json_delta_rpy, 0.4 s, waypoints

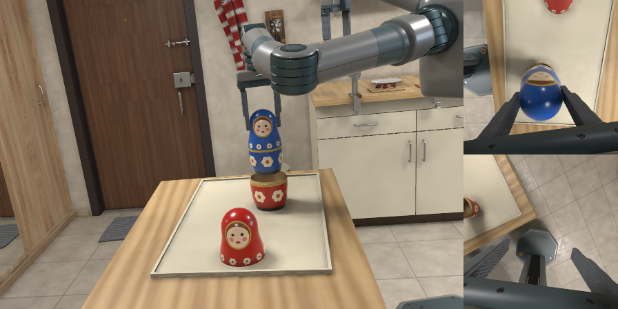R 443 12 1311, 0 0 -100, 0 -100 0, 128. L 472 442 1133, 0 0 -100, 72 69 0, 81. Base. Camera -365 1520 1461, 64 -71 -29, -76 -64 -11

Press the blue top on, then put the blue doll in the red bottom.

{"right": {"position": {"x": -0.2, "y": -0.3, "z": 0.0}}, "left": {"position": {"x": 1.5, "y": -2.2, "z": -49.7}, "grip": 0.55}}
